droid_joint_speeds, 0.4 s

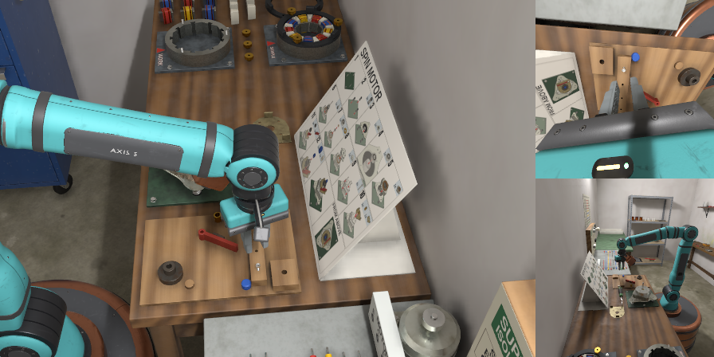R joints 26 -8 114 1 75 -111, 513 -216 908, 0 1 -100, -100 8 0, 21. Camera 233 -841 1801, 30 62 -73, 89 -46 -1

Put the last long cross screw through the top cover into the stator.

[0.00, 0.02, 0.07, 0.00, -0.09, 0.00, 0.81]
